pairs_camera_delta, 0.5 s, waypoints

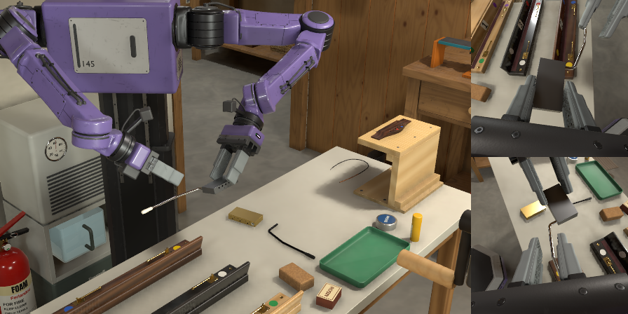R -136 43 1441, 74 46 49, 47 15 -87, 24. L -26 43 1479, -39 86 -33, -71 -6 70, 39. Camera 857, -1 -89 -45

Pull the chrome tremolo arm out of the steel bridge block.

R: position x=+32 y=+33 z=+24 rotation rx=-0.1 ry=+0.1 rz=+0.0 | L: position x=+0 y=-1 z=+0 rotation rx=-0.2 ry=-0.1 rz=+0.1 grip=-10
